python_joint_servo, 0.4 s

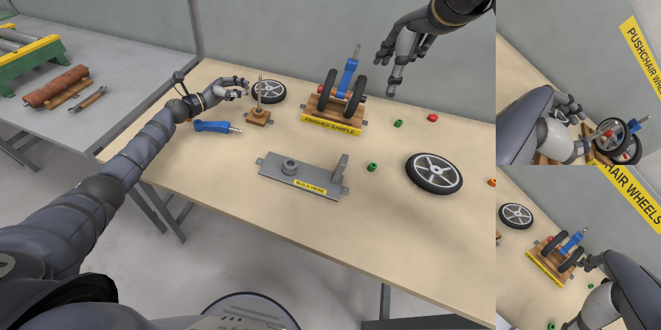R joints 89 38 -60 100 -118 99 -128, 587 -169 288, 0 0 -100, 100 0 0, 96, tips 15 -12 123, 24 105 124, 6 106 125, -10 40 66, -21 39 60. L joints 41 28 -31 61 128 -34 2, 720 158 121, 16 -99 0, -99 -16 0, 26, tips 15 -26 124, 23 -67 126, 6 -68 125, -10 -40 66, -21 -39 60. Torso joints 686. Base. Camera 123 15 529, 59 13 -80, 21 -98 0
right.servo_j([1.553, 0.663, -1.046, 1.743, -2.062, 1.720, -2.238])
right.gripper.move(0.096)
right.move_thumb(0.015, -0.012, 0.123)
right.move_index(0.024, 0.105, 0.124)
right.move_middle(0.006, 0.106, 0.125)
right.move_ring(-0.010, 0.040, 0.066)
right.move_little(-0.021, 0.039, 0.060)
left.servo_j([0.720, 0.495, -0.534, 1.070, 2.236, -0.601, 0.039])
left.gripper.move(0.026)
left.move_thumb(0.015, -0.026, 0.124)
left.move_index(0.023, -0.067, 0.126)
left.move_middle(0.006, -0.068, 0.125)
left.move_ring(-0.010, -0.040, 0.066)
left.move_little(-0.021, -0.039, 0.060)
torso.move(0.686)
base.move(0.000, 0.000, 0.000)

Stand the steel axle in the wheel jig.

left.servo_j([0.725, 0.487, -0.544, 1.073, 2.226, -0.586, 0.046])
left.move_thumb(0.015, -0.026, 0.125)
left.move_ring(-0.010, -0.040, 0.067)
